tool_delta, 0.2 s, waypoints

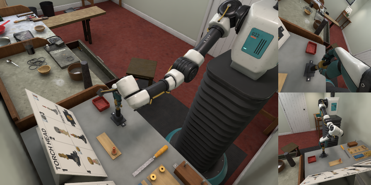R -64 672 597, 0 100 0, -33 0 94, 25, tips 17 28 124, 22 69 126, 4 67 124, -10 40 60, -21 40 54. Base. Camera 828, 4 71 70, 100 -6 0

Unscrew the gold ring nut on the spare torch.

R500500500500500485485t503541480i498476492m501481492r500501497l500501498 B500500500
